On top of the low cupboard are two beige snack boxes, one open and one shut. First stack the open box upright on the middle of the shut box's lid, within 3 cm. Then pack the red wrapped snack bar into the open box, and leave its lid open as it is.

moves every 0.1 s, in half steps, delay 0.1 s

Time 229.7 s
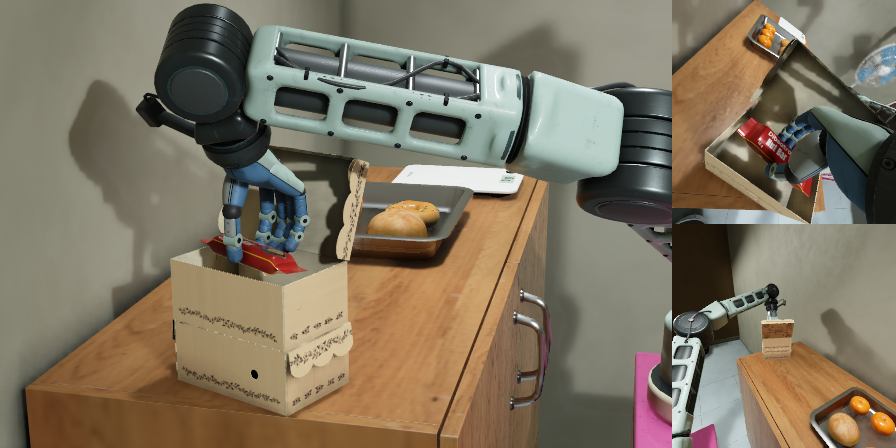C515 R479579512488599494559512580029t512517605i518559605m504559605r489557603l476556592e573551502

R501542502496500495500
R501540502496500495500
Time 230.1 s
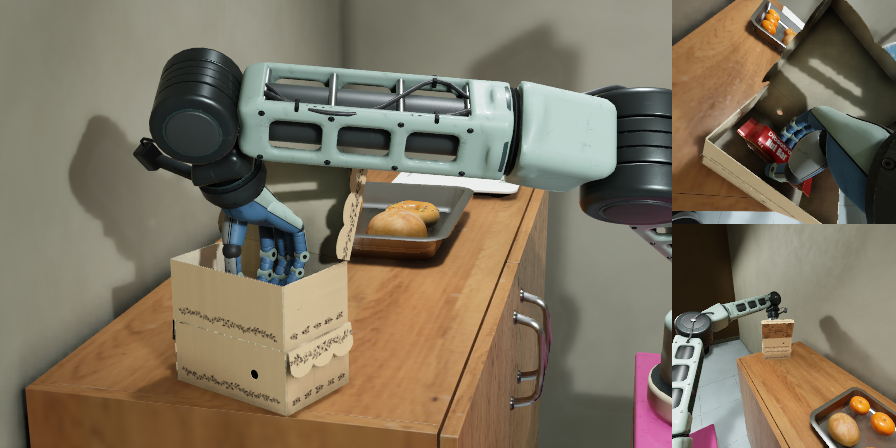C515 R479589512492599491559512580029t512517605i518559605m504559605r489557603l476556592e572553501

R503516501t500510498i499495499
R503508501t500503500i500498500m500499500r500499500
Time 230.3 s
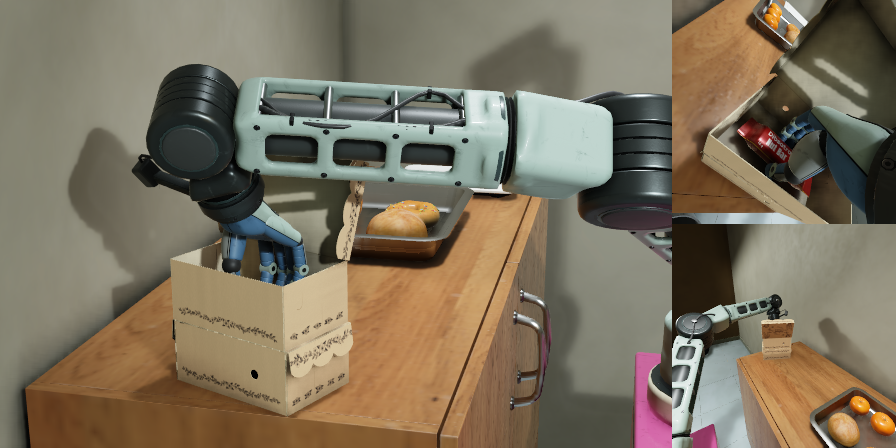C515 R479591511493599490559512580029t512517605i518559605m504559605r489557603l476556592e572554500

Rt500499500i500501500m500501500r500501500l500501500
Rt500498500i501502500m500503500r500503500l500503500
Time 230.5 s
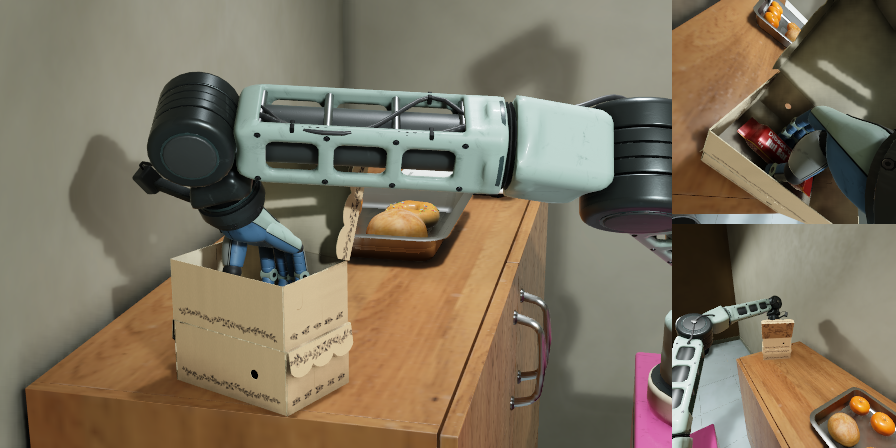C515 R479592512493599490559512580030t513516605i518560605m504559605r489557603l476556592e572554500

Rt500497500i500503500m500504500r500504500l500504500
Ri500503500m500502500
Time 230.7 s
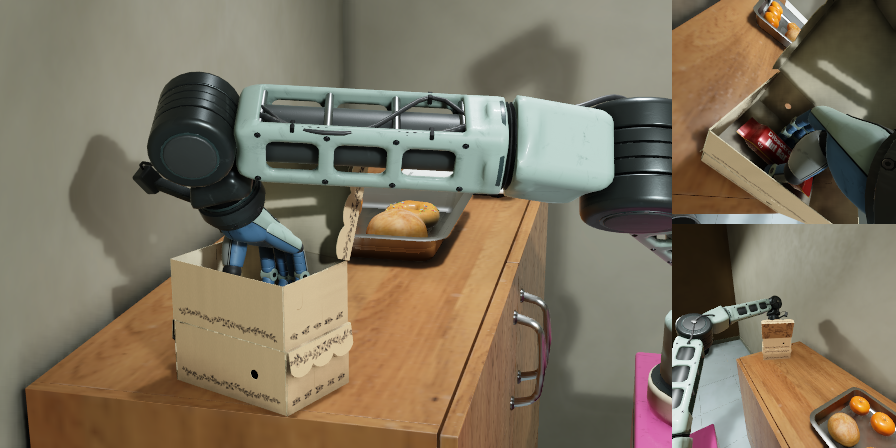C515 R479592512493599490559512580033t513515605i518561605m504561605r489559603l476557592e572554500

Rt500499500i500502500
hold
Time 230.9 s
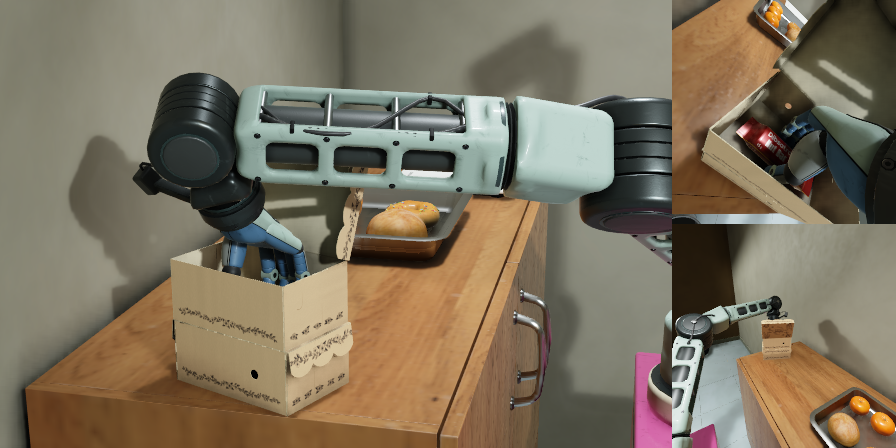C515 R479592511493599490559512580036t513513605i518563605m504562605r489561603l476559592e572554500

hold
hold
R503474501
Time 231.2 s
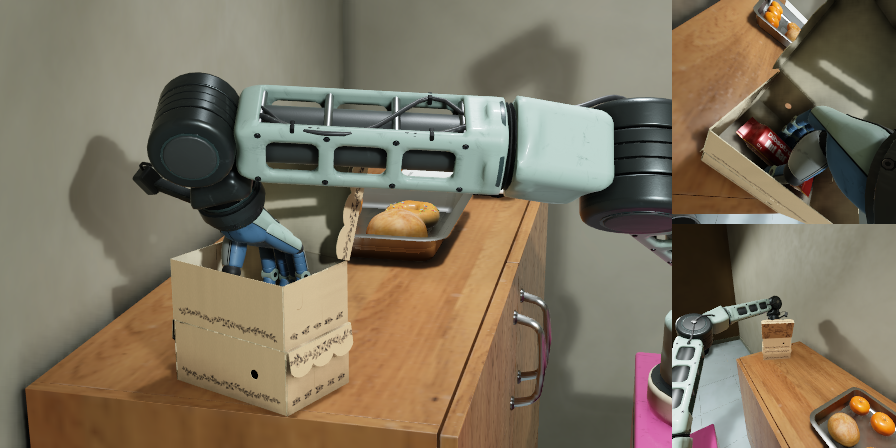C515 R479592512493599490559512580036t513514605i518563605m504562605r489561603l476560592e572554500

R503448501501500502500
R503434501505500507500m500501500r500503500l500506500
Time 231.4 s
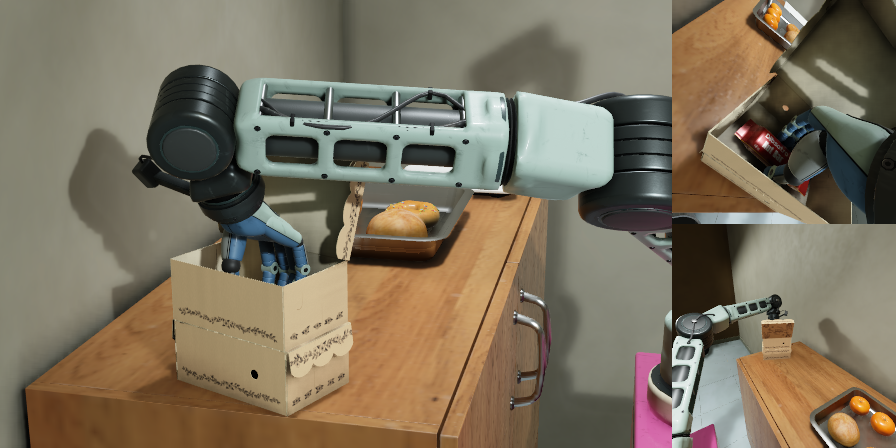C515 R479587512492599491559512580036t513514605i518563605m504562605r489561603l476560592e572553501

R504430498507498510500t500497499i500504500m500504500r500506500l501508500
R503424497507494512500t500489499i500512500m500513500r500514500l500514500e513474510
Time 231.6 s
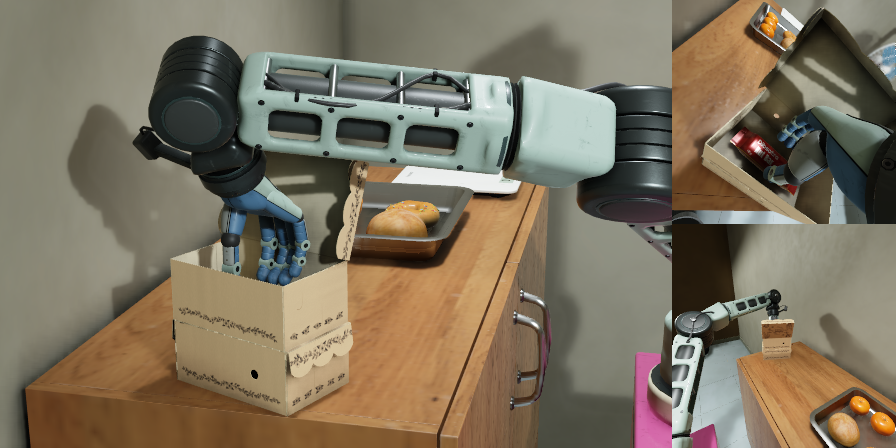C515 R479580511489599493558512580038t513513605i518564605m504564605r489564603l476564592e573551502

R502424495507490512500t500481500i499520500m500520501r500519500l500517497e515474509
R507432486507484512500t500479499i499520499m500521500r500519500l500518495e519478503
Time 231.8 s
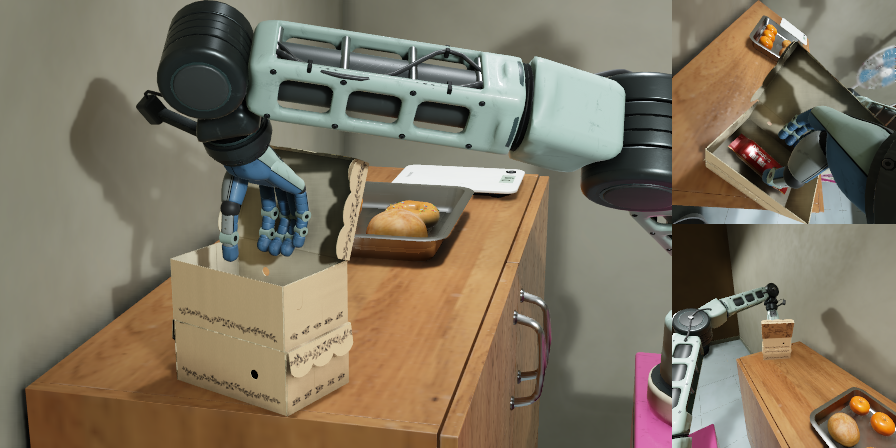C515 R478572511484599495555512583058t512504605i518575606m503574605r489575603l476574591e574548503

R514442472506480508500m500515500r500513499
R534456453504476505500i500507498r500508499
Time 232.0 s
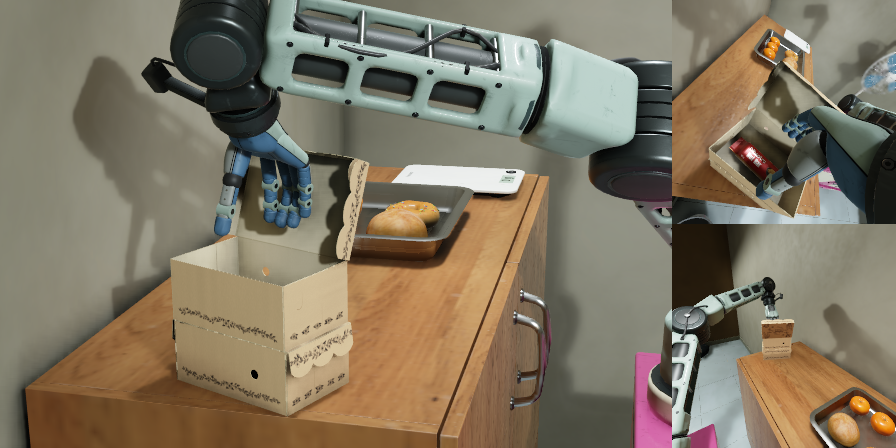C515 R480566508481598497548512587080t512492604i517586605m503586605r489585603l477585588e577546503

R553466436503474501500i500503499r500505499l500503498
R563472429502474499500m500501500l500502499
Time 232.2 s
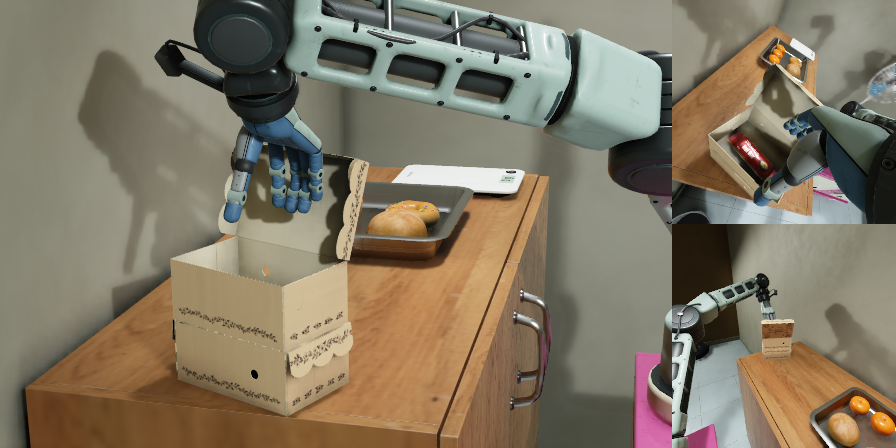C515 R485562501481598496539511591080t512490603i517589604m503589605r489589602l477586587e583544501

R560478433502474499500
R549482446500478500500
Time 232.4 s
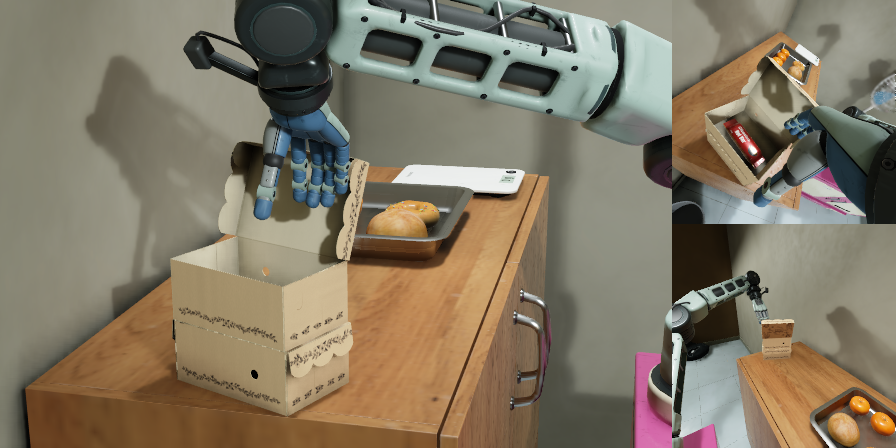C515 R491560494482598495530511595080t512490603i517589604m503589605r489590602l476588586e590543498

R533486466500486500500
R519492483500492500500
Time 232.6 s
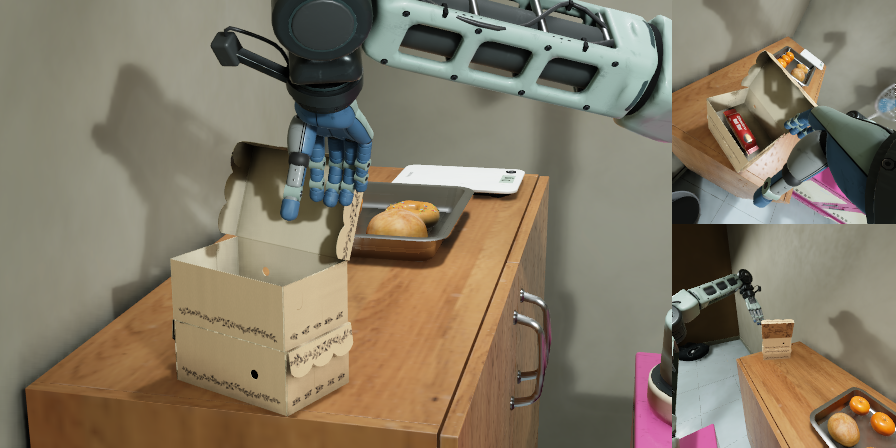C515 R495559490482598494525511596080t512489603i517589604m503589605r489590602l476588586e594542497

hold
hold
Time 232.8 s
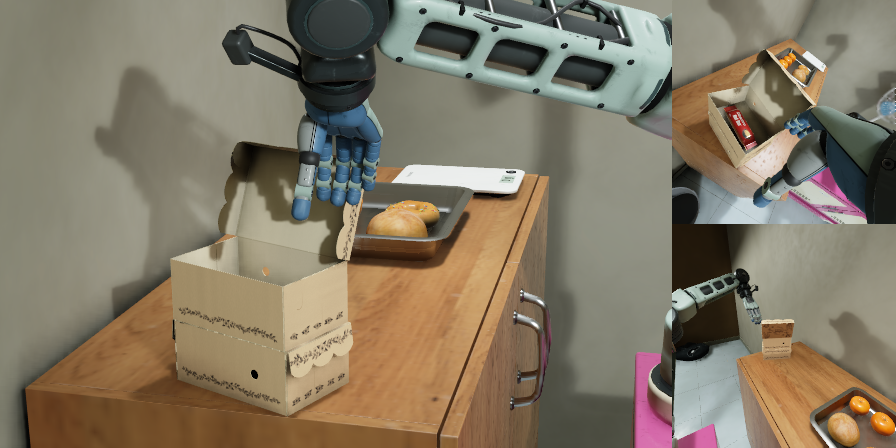C515 R496558489482598494523510597080t512489603i517589604m503589605r489590602l476588586e595542497

hold
hold
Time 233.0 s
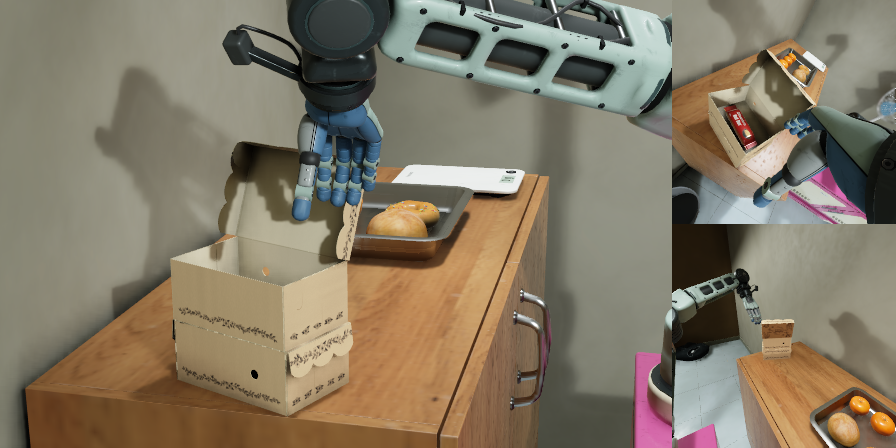C515 R496558489482598494523510597080t512489603i517589604m503589605r489590602l476588586e595542497

R503496501
hold
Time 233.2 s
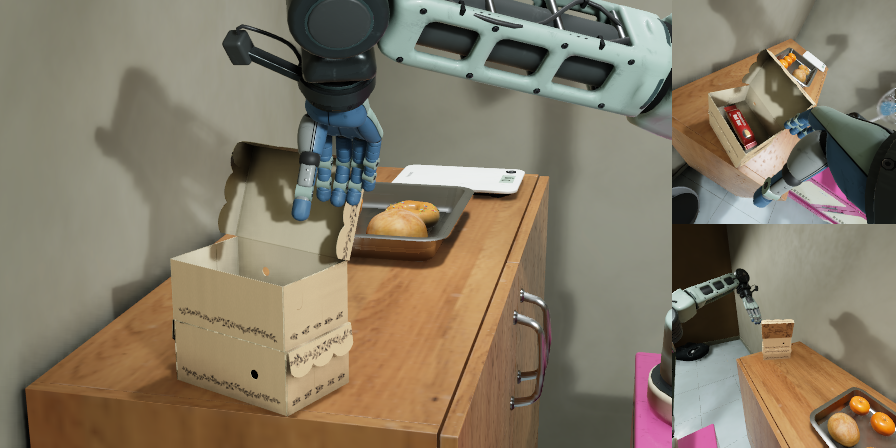C515 R496558489482598494523511597080t512489603i517589604m503589605r489590602l476588586e595542497

hold
hold
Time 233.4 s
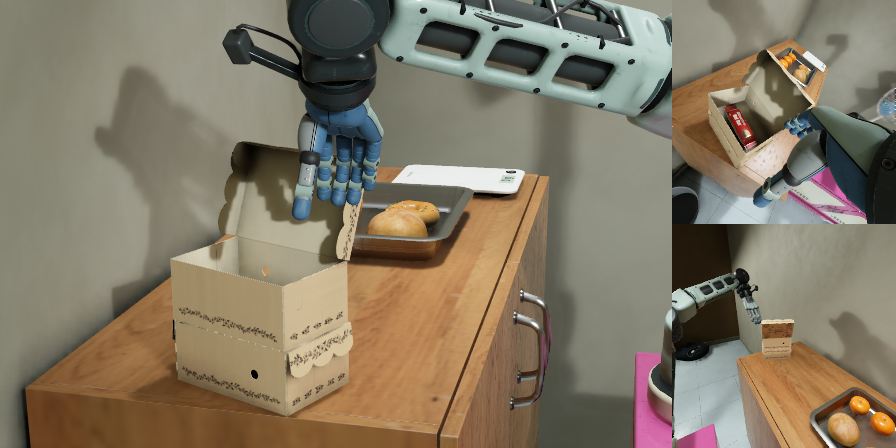C515 R496558488482598494523511597080t512489603i517589604m503589605r489590602l476588586e595542497

hold
hold
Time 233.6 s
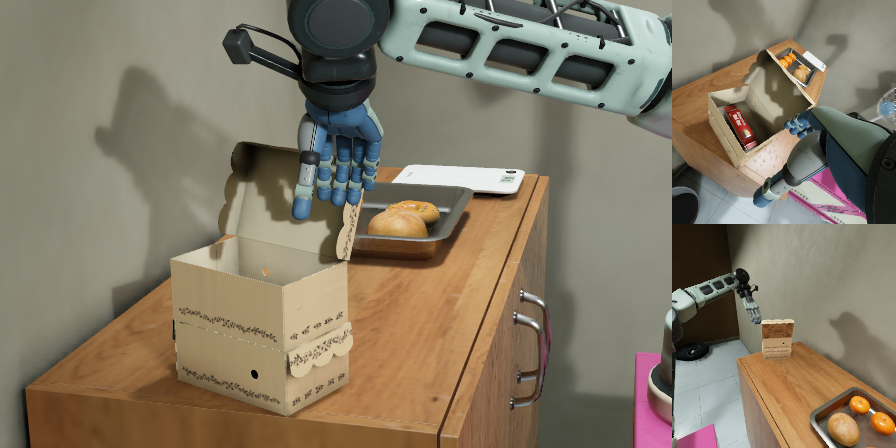C515 R496558489482598494523511597080t512489603i517589604m503589605r489590602l476588586e595542497

done
